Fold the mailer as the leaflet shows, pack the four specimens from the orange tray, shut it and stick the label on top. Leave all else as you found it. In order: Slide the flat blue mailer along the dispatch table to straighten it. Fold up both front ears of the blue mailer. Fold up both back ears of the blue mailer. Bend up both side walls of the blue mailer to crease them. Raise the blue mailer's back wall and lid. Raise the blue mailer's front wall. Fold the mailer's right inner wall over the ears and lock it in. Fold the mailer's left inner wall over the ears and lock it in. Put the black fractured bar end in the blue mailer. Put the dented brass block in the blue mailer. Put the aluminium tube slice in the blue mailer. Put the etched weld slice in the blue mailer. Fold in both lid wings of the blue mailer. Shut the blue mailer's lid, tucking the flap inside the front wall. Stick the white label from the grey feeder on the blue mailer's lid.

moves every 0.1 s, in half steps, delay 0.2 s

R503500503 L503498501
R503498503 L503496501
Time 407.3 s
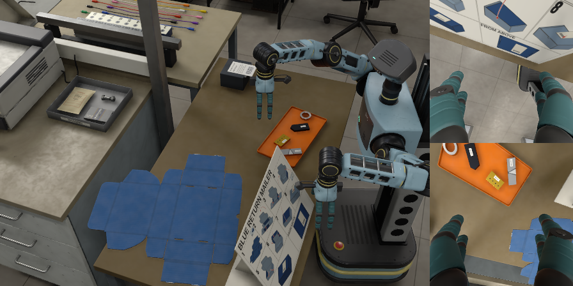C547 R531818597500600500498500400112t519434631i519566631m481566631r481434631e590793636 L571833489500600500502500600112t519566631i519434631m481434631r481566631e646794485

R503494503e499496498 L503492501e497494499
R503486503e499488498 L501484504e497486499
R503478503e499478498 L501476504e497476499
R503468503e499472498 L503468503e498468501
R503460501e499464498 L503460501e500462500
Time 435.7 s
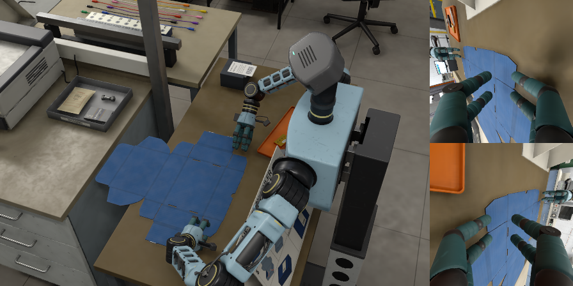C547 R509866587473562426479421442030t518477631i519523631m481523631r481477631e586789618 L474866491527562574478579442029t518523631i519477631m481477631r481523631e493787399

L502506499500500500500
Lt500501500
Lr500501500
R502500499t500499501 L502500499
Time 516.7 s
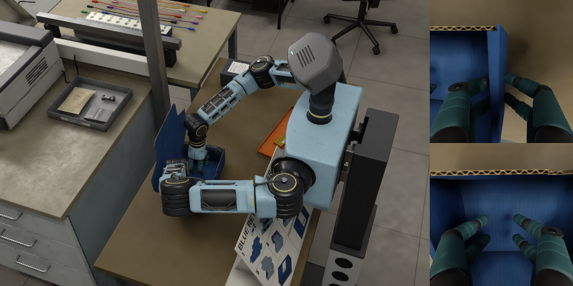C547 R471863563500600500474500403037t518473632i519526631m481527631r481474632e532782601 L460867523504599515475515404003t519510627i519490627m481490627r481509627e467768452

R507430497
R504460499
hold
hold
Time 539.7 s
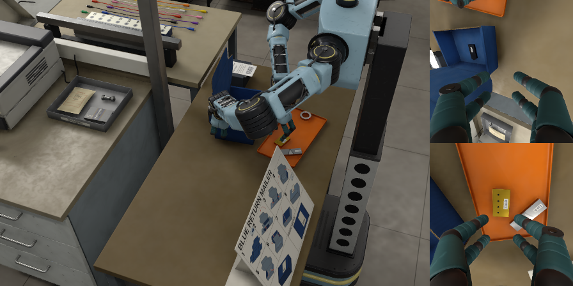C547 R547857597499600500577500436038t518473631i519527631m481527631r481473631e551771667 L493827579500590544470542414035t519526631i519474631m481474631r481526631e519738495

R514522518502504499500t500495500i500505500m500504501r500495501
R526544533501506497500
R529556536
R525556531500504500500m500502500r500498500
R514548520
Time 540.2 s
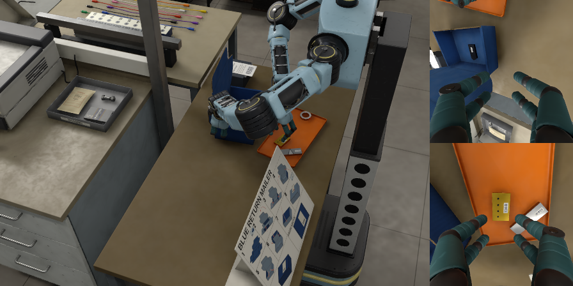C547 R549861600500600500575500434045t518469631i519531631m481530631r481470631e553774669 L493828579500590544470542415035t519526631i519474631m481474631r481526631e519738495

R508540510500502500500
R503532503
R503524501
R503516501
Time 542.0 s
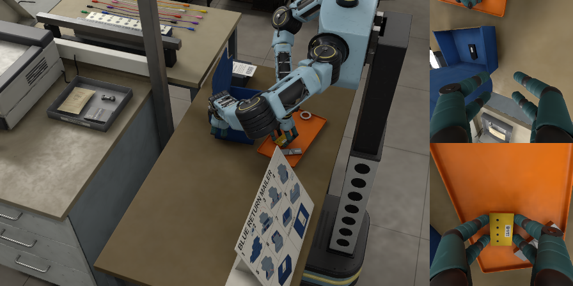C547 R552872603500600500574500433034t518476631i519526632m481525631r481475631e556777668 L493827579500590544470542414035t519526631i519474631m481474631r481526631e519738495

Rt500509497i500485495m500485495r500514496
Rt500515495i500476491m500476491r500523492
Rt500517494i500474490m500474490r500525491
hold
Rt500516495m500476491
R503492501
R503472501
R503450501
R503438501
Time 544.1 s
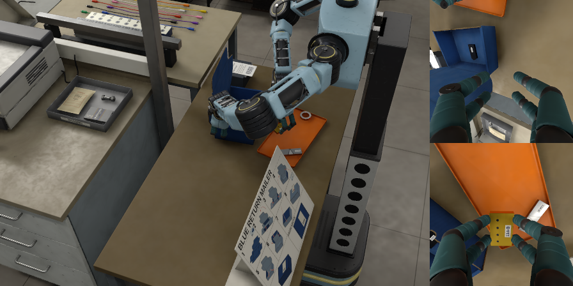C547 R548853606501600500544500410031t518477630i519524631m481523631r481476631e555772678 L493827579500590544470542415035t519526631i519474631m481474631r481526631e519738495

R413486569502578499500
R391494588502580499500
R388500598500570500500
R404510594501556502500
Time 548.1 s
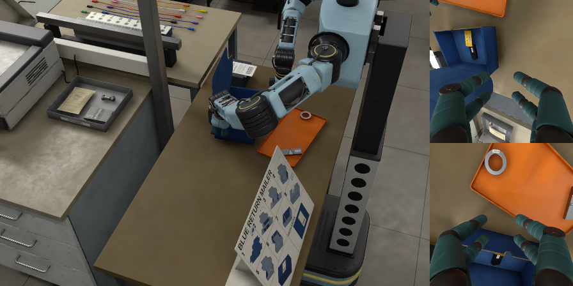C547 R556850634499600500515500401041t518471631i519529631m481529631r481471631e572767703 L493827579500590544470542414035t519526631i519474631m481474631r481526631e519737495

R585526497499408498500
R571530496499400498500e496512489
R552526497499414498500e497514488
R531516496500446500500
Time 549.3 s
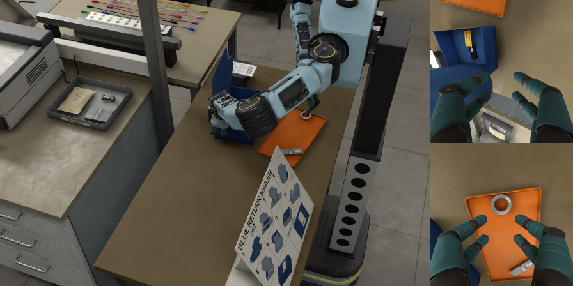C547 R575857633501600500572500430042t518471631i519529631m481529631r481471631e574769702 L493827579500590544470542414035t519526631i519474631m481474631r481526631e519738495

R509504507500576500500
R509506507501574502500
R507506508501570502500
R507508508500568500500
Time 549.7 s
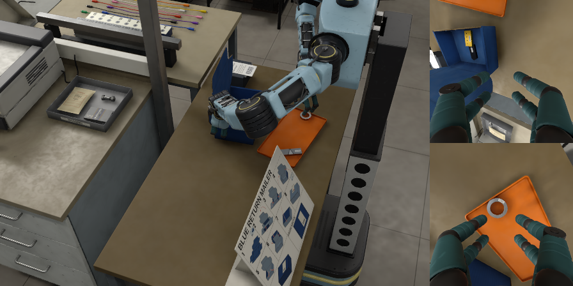C547 R576857634501600500534500406042t518471631i519529631m481529631r481471631e581772704 L493827579500590544470542414035t519526631i519474631m481474631r481526631e519738495

R507508506500564500500
R507510506500560500500
R506510504501554502500
R506512504501550502500e519508499
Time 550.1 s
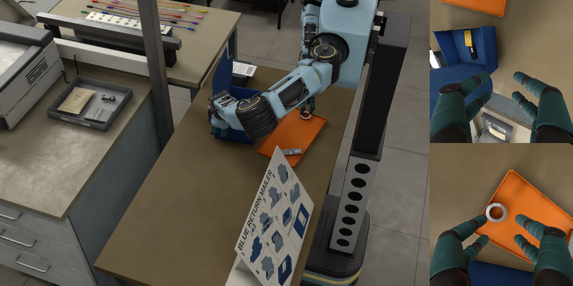C547 R576859635501600500496500400042t518471631i519529631m481529631r481471631e587774705 L493827579500590544470542414035t519526631i519474631m481474631r481526631e519738495

R506512504501544502500
R506512504500540500500
R503514503500534500500
R503514503500530500500
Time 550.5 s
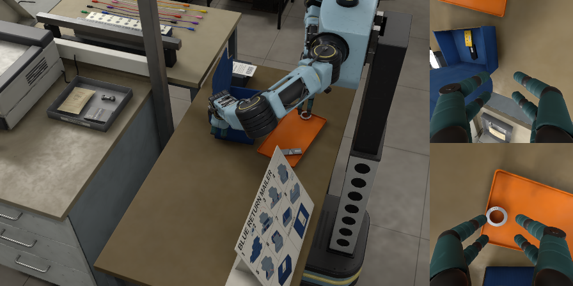C547 R577861636500600500469500405042t518471631i519529631m481529631r481471631e591776705 L493827579500590544470542414035t519526631i519474631m481474631r481526631e519738495

R505516502500526500500
R505516502498522501500
R505516502498518501500
R503518501501512502500
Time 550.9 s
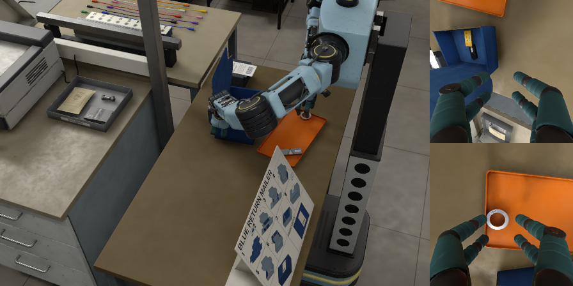C547 R578864637500600500452500412042t518471631i519529631m481529631r481471631e593777704 L493827579500590544470542414035t519526631i519474631m481474631r481526631e519738495

R503518501501508502500
R502520499
R503526501500502500500
R502528499
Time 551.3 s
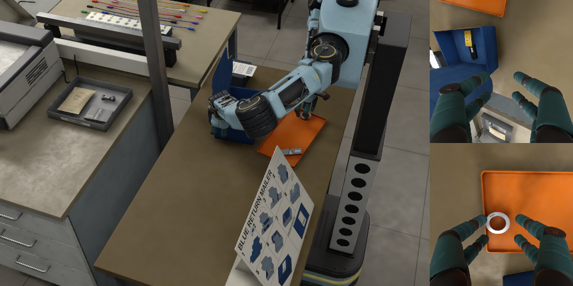C547 R578867637500600500448500414042t518471631i519529631m481529631r481471631e594778703 L493827579500590544470542414035t519526631i519474631m481474631r481526631e519738495

R497522493
R492512484
R487508479r500500501
R487506477t500501500i500498499m500499500
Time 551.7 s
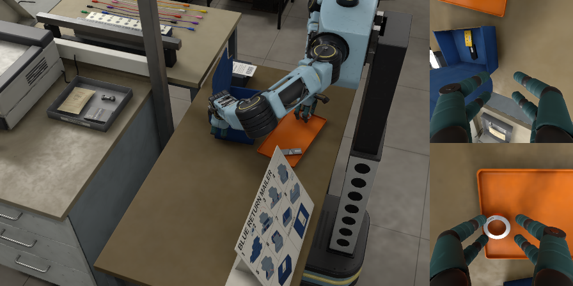C547 R577870635501600501448501415045t518468631i519529631m481529631r481469631e593780701 L493827579500590544470542414035t519526631i519474631m481474631r481526631e519737495

R491496482t500507499i500491498m500492499r500508499
R497482493t500506499i500491498m500490498r500509498
R505480502t500507499i500491498m500490498r500510497
R510488513t500497501i500506501m500505501r500496500
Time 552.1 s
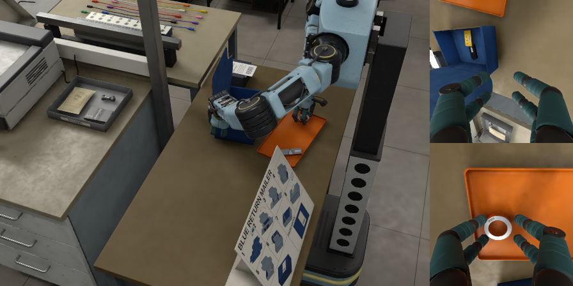C547 R575869633500600500448500414032t518474630i519522629m481523630r481476630e592782699 L493828579500590544470542414035t519526631i519474631m481474631r481526631e519738495

R509500512r500493501
R506514509m500509502r500492502
R503522503
R503524501
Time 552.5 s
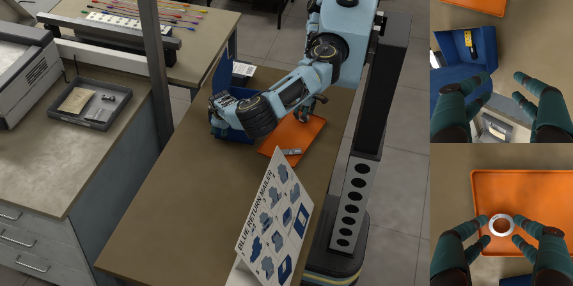C547 R576870634500600500448500414041t518471631i519528631m481528631r481471631e593781701 L493827579500590544470542414035t519526631i519474631m481474631r481526631e519738495

R502516499
hold
hold
R503504501
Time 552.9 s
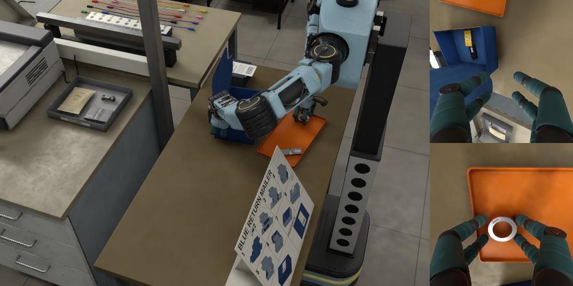C547 R576872634500600500448500414043t518470631i519529631m481529631r481470631e593781700 L493827579500590544470542414035t519526631i519474631m481474631r481526631e519737495

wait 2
Rt500505500i500496500m500496500r500505500
hold
Rm500495500
Rt500505500i500496500m500495500r500505500
Rt500505500i500496500r500505500
Rt500505500i500496500m500495500r500505500
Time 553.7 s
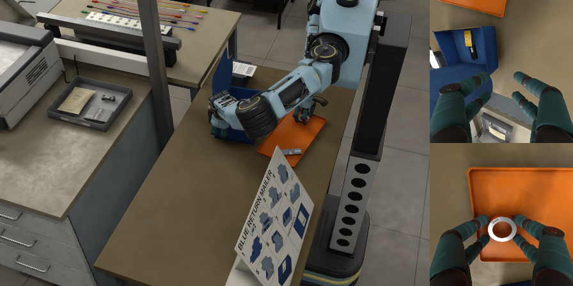C547 R576872634500600500448500414036t518474631i519526631m481527631r481473631e593781700 L493827579500590544470542414035t519526631i519474631m481474631r481526631e519738495

Rt500505500i500496500r500505500
Rt500505500i500496500m500495500r500505500
Rt500501500i500499500m500499500r500502500
Rt500506498i500490497m500489497r500510497
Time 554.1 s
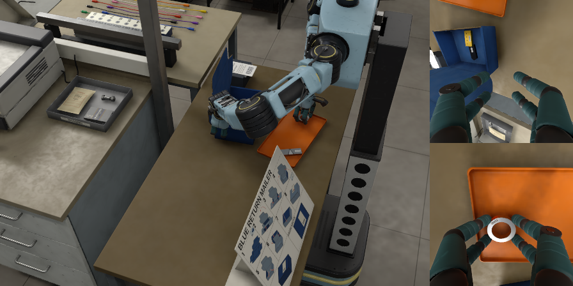C547 R576872634500600500448500414028t518478631i519523631m481524631r481476631e593781700 L493827579500590544470542414035t519526631i519474631m481474631r481526631e519738495

Rt500512495i500481493m500480493r500519493
Rt500516494i500476490m500475490r500525490
Rr500523491
Ri500478491
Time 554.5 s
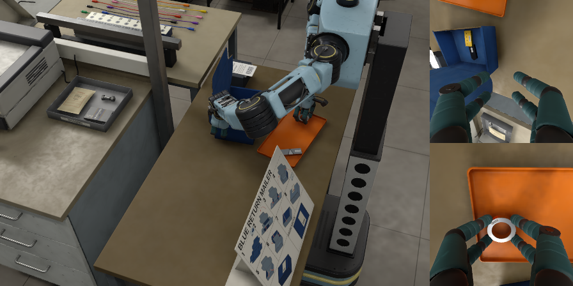C547 R576872634500600500448500414024t519480630i519520630m481522630r481479630e593782700 L493827579500590544470542414035t519526631i519474631m481474631r481526631e519738495

R503492501e493494505
R503472501
R503452501
R503440501
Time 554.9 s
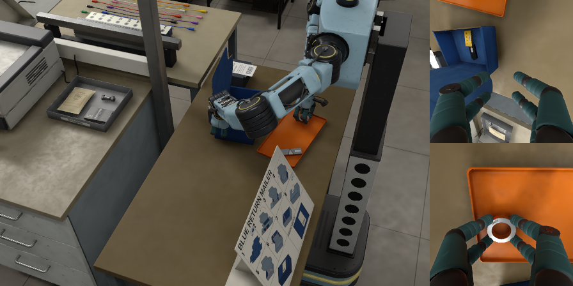C547 R576870634500600500448500414023t519481630i519520630m481521630r481479630e592781700 L493827579500590544470542414035t519526631i519474631m481474631r481526631e519738495

R503448501
R500468500
R502486499
hold
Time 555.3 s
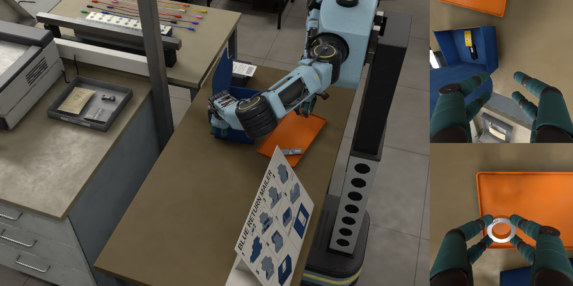C547 R576862634500600500448500414023t519481630i519520630m481521630r481479630e593778703 L493827579500590544470542414035t519526631i519474631m481474631r481526631e519738495

hold
hold
R454470503498492501500
R406442507496484501500
R367430505494478502500
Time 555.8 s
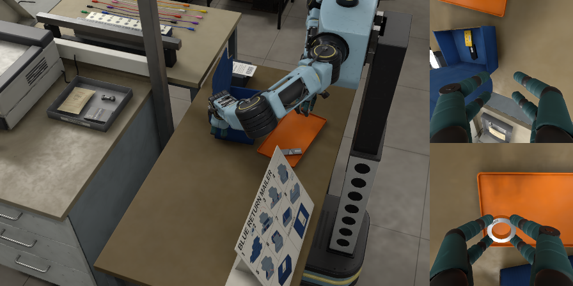C547 R576861634500600500448500414023t519481630i519520630m481521630r481479630e592778703 L493827579500590544470542414035t519526631i519474631m481474631r481526631e519738495

R356438499494478502500e423464496
R349458488494478502500
R345476477494480502500
R337490463495480504500
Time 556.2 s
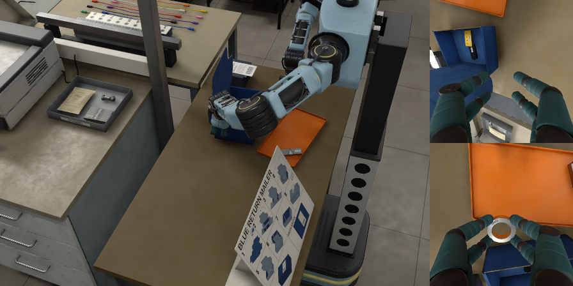C547 R554851635499600497459497409023t519481630i519520630m481521630r481479630e580772703 L493827579500590544470542414035t519526631i519474631m481474631r481526631e519737495

R335496453495482504500
R347500449495484504500
R366506450497490503500
R397536457499494503500
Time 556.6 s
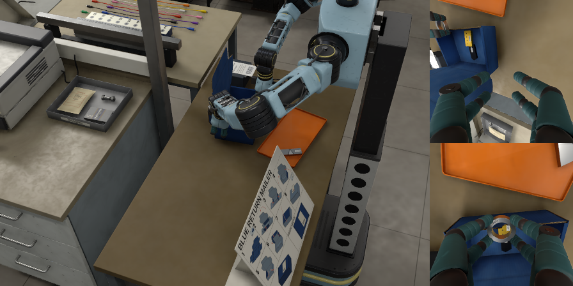C547 R523849628499600494471494405023t519481630i519520630m481521630r481479630e565772692 L493827579500590544470542414035t519526631i519474631m481474631r481526631e519737495

R427566467
R454586477
R475588486
R490576491
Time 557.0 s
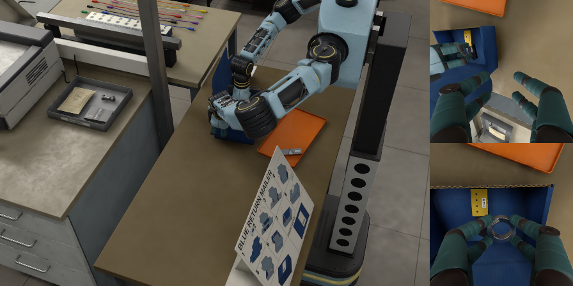C547 R509856622500600494473494404023t519481630i519520630m481521630r481479630e557775677 L493828579500590544470542414035t519526631i519474631m481474631r481526631e519737495

R499564496
R502546499
R504534500
hold
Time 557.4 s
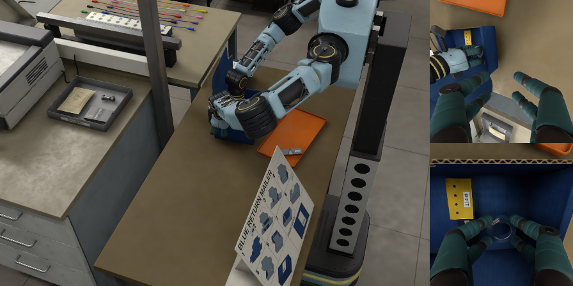C547 R506870620499600494473494404023t519481630i519520630m481521630r481479630e558779669 L493827579500590544470542414035t519526631i519474631m481474631r481526631e519737495

hold
hold
hold
Rt500507498i500489496m500488496r500511496
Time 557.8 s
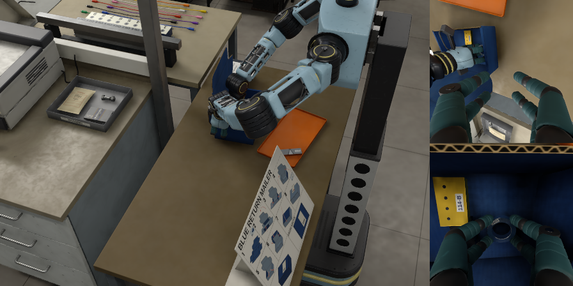C547 R506872620498600494473494404023t519481630i519520630m481521630r481479630e558779667 L493827579500590544470542414035t519526631i519474631m481474631r481526631e519737495

Rt500499500i500499500m500499500r500499500
Rt500498500i500502500m500502500r500498500
Rt500496500i500504500m500504500r500496500
Rt500496500i500504500m500504500r500496500
Rr500496500
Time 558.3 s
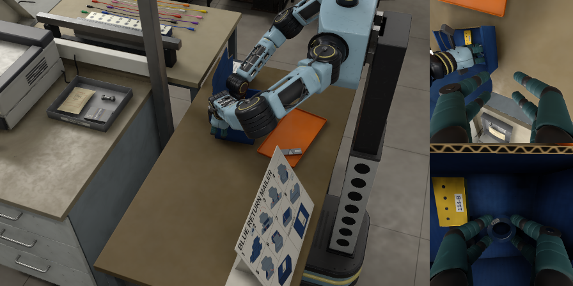C547 R506872620498600494473494404027t519479630i519522630m481523631r481478630e558779668 L493827579500590544470542414035t519526631i519474631m481474631r481526631e519737495

Rt500496501m500503500r500496501
Ri500502500r500496501
Rr500496501
Rt500497500r500495500
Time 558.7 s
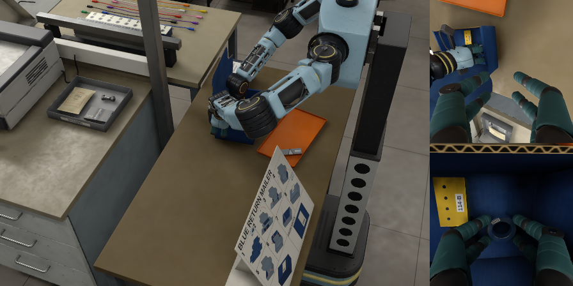C547 R506872620498600494473494404033t519477630i519525630m481526631r481475630e558779668 L493827579500590544470542415035t519526631i519474631m481474631r481526631e519737495

R503490501t500496500m500502499
R503466503r500495500e492484524
R507438508t500499500m500502499r500499500
R514412514t500501500i500499500m500502500r500502501
R529406519i500499500m500500501
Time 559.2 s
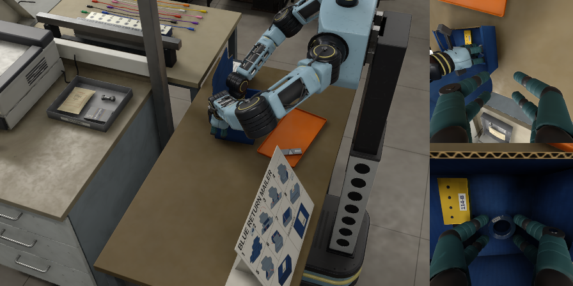C547 R507866621498600494473494404037t519473630i519527630m481528630r481471630e557777671 L493828579500590544470542415035t519526631i519474631m481474631r481526631e519738495

R545412517t500500501i500501500r500501501
R569432496500496500500t500499501
R594458461500492500500t499498501
R616478424502486499500r500499500e506512493
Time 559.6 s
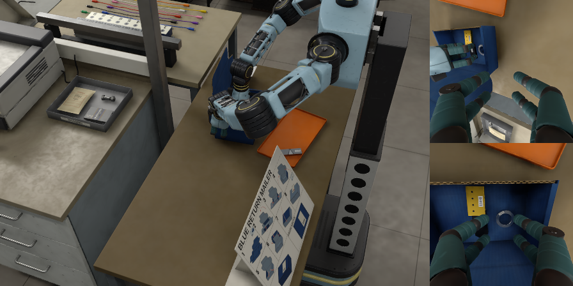C547 R513853623498600494474493404037t519473631i519527630m481528631r481473631e559773683 L493827579500590544470542415035t519526631i519474631m481474631r481526631e519737495

R629490397504482499500e498522462
R631498386506476498500i500501501
R623506387506472498500
R612520391506466498500m500501500
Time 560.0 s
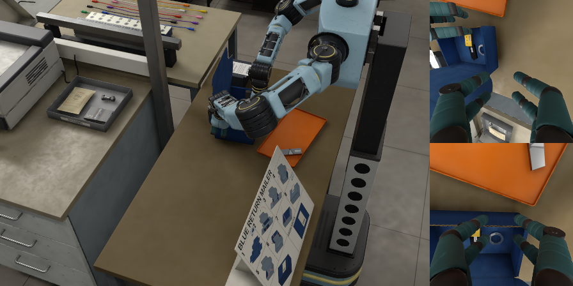C547 R533850608498600496483495402039t518472631i519527631m481527631r481472631e560776679 L493827579500590544470542414035t519526631i519474631m481474631r481526631e519737495

R600538394506462498500
R578540414506466498500
R547526445504478499500
hold
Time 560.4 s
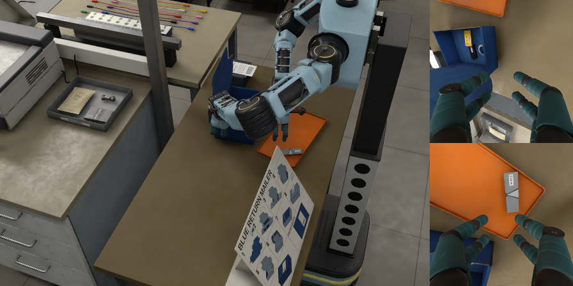C547 R550856589500600500503500400040t518472631i519528631m481528631r481472631e560782663 L493827579500590544470542414035t519526631i519474631m481474631r481526631e519737495

hold
hold
hold
R520524503t500499500
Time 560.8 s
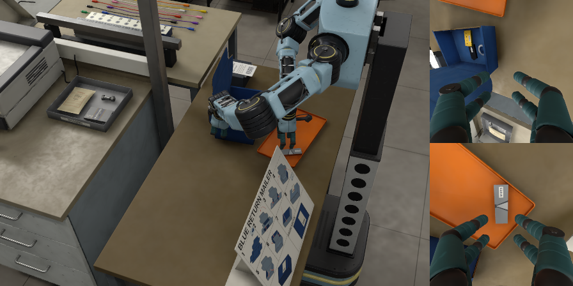C547 R552857586500600500508500400040t518472631i519528631m481528631r481472631e560783660 L493827579500590544470542414035t519526631i519474631m481474631r481526631e519737495

R536548503498498501500
R541560505
R533556506
R519546505
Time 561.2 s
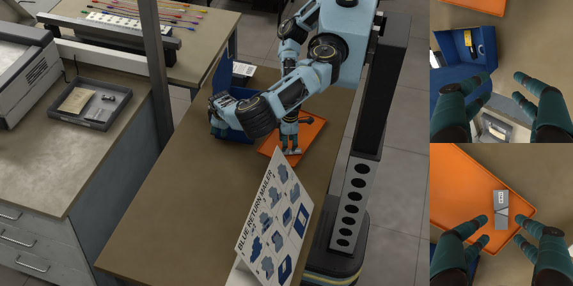C547 R557864587500600500509500400041t518471631i519528631m481528631r481472631e563785659 L493827579500590544470542415035t519526631i519474631m481474631r481526631e519737495

R508538503
R504530500
R503524501
hold
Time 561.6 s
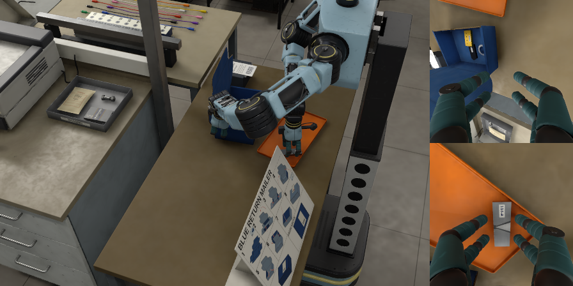C547 R558871587500600500509500400041t518471631i519528631m481528631r481472631e565787658 L493827579500590544470542414035t519526631i519474631m481474631r481526631e519737495

R503506501
hold
Rr500499500
Rt501500500
Ri500501499
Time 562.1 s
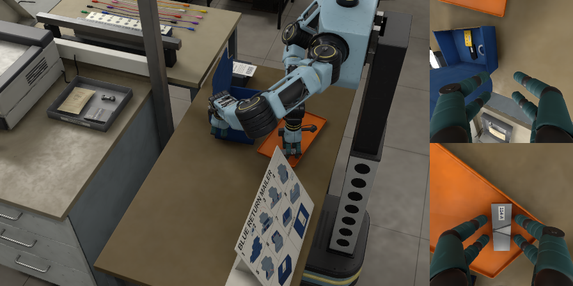C547 R558872587500600500509500400041t519471631i519528631m481528631r481471631e566788657 L493828579500590544470542414035t519526631i519474631m481474631r481526631e519737495

Rt500505500i500495500m500496500r500504500
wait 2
R503504501t500505500i500495500m500496500r500504500
Rt500505500i500495500m500496500r500504500
Rt500505500i500495500r500504500
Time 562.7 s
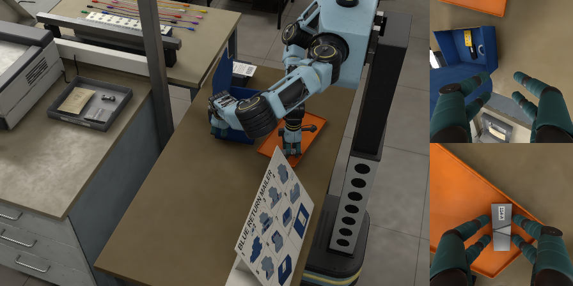C547 R558872587500600500509500400032t518476631i519524631m481524631r481476631e565788657 L493827579500590544470542414035t519526631i519474631m481474631r481526631e519737495

Rt500505500i500495500m500496500r500504500
Rt500505500i500495500m500496500r500504500
Rt500501500i500499500m500501500r500500501
Rt500506498i500490497m500492498r500509498
Rt500512496i500481493m500482494r500518494
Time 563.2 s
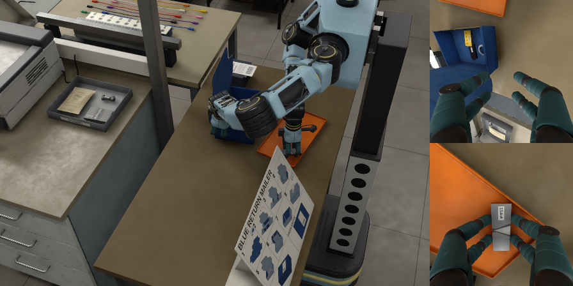C547 R558872587500600500509500400027t518479631i519522632m481521631r481478631e565788657 L493827579500590544470542414035t519526631i519474631m481474631r481526631e519737495

Rt500516494i500474489m500475490r500524490
Rm500477490
Ri500476490
R503492501e492494501
R503472501
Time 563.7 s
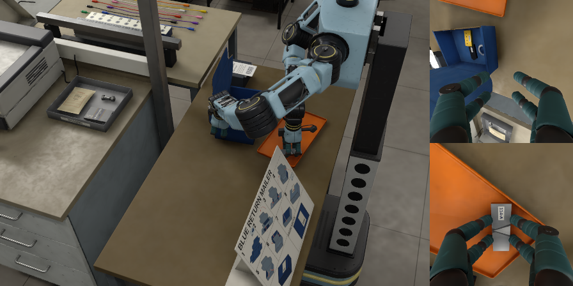C547 R558872587500600500508500400023t518480630i519520631m481519630r481480630e566788657 L493827579500590544470542414035t519526631i519474631m481474631r481526631e519737495

R503452501
R501438504
R503446503
R503466501501500502500
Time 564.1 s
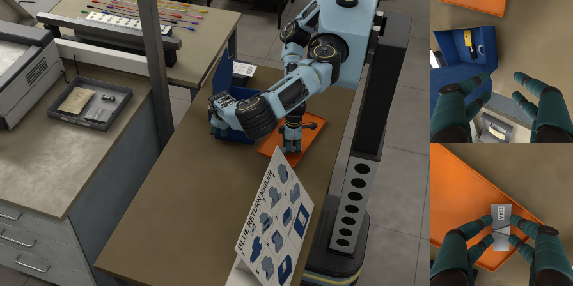C547 R558866587500600499509499400023t518480630i519520631m481519630r481480630e563786660 L493827579500590544470542415035t519526631i519474631m481474631r481526631e519737495

R503484501
hold
hold
hold
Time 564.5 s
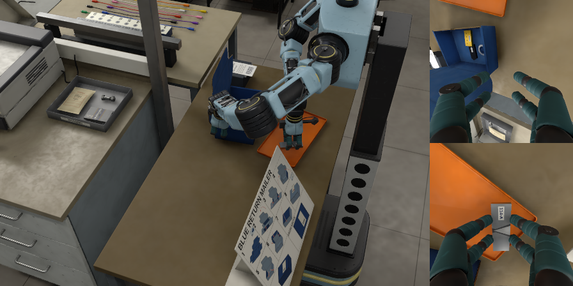C547 R558861587500600500509500400023t518480630i519520631m481519631r481480630e562785661 L493827579500590544470542415035t519526631i519474631m481474631r481526631e519737495

R469470531503508501500
R436442562503516503500
R412428586503522503500
R405436598503524503500
R404458606506524504500
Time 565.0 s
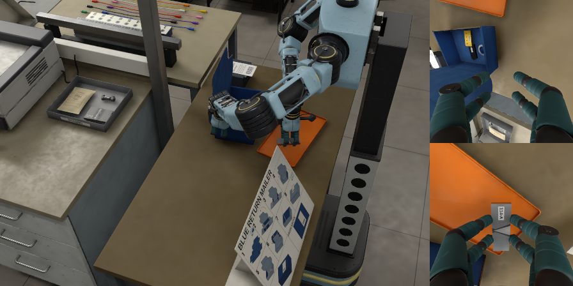C547 R552856593499600501503501400023t518480630i519520631m481519631r481480630e560781668 L493827579500590544470542415035t519526631i519474631m481474631r481526631e519737495

R405476613506524504500e494458571
R402490622506524504500e500458571
R399496632506524504500
R401500636506522504500
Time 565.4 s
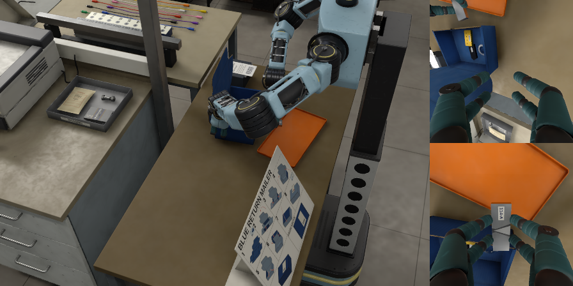C547 R536849611497600504489503401023t518480630i519520631m481519631r481480630e559774681 L493827579500590544470542414035t519526631i519474631m481474631r481526631e519737495

R408502633506520504500
R423504616503514503500
R439512597503510503500
R455542576
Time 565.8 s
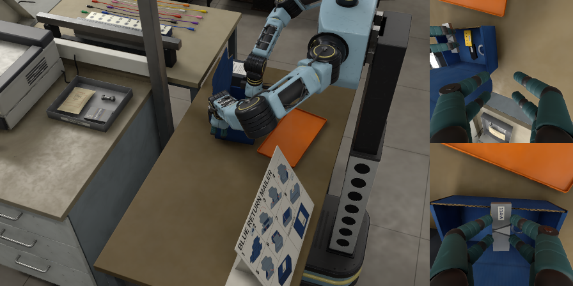C547 R519849634497600507476506403023t518480630i519520631m481519631r481480630e561769691 L493827579500590544470542414035t519526631i519474631m481474631r481526631e519737495

R465572559
R479584540
R492580524
R499566513
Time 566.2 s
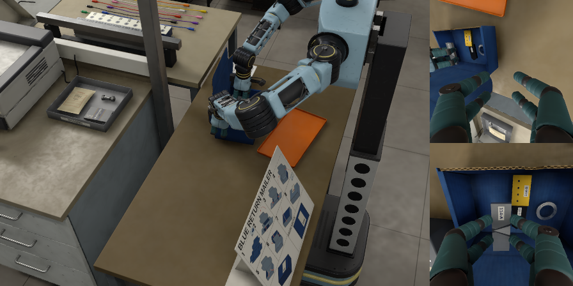C547 R511858647496600508473507404023t518480630i519520631m481519631r481480630e562771690 L493827579500590544470542414035t519526631i519474631m481474631r481526631e519737495

R504554505
R505540502
R504526500
R503514501
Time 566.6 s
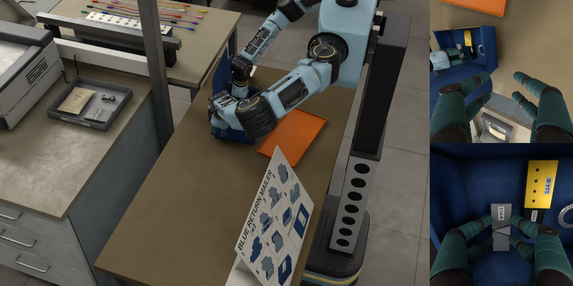C547 R510870649496600508473507404023t518480630i519520631m481519631r481480630e563775686 L493827579500590544470542414035t519526631i519474631m481474631r481526631e519737495

hold
hold
hold
hold
